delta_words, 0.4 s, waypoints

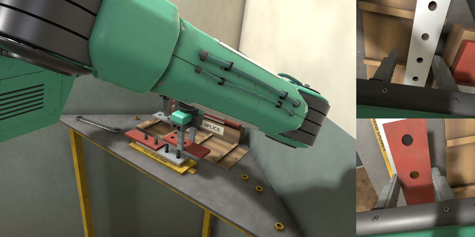R 48 474 768, -1 100 0, 63 1 78, 50. L -4 480 1027, 0 100 0, 63 1 78, 56. Base. Camera 1403, 2 45 89, 100 -4 0

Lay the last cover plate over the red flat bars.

R left 19 up 1 near 13 tipaway 0 close 10 L right 0 B500500500
